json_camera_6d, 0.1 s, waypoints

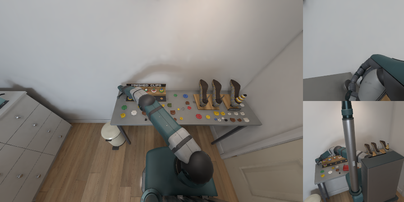R -307 -83 1045, -15 42 89, -55 -78 28, 0, tips 17 37 106, 19 52 107, 6 44 66. Base. Camera 802, 0 -61 -79
{"arm": {"position": [-0.307, -0.083, 1.045], "rotation": [-0.819, 0.455, -0.351, -0.555, -0.784, 0.279], "gripper": 0.000, "thumb": [0.017, 0.037, 0.106], "index": [0.019, 0.052, 0.107], "middle": [0.006, 0.044, 0.066]}, "base": [0.000, 0.000, 0.000]}

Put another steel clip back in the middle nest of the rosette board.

{"arm": {"position": [-0.288, -0.114, 1.004], "rotation": [-0.823, 0.449, -0.349, -0.549, -0.787, 0.281], "gripper": 0.001, "thumb": [0.018, 0.039, 0.104], "index": [0.019, 0.050, 0.107], "middle": [0.006, 0.044, 0.067]}, "base": [0.000, 0.000, 0.001]}
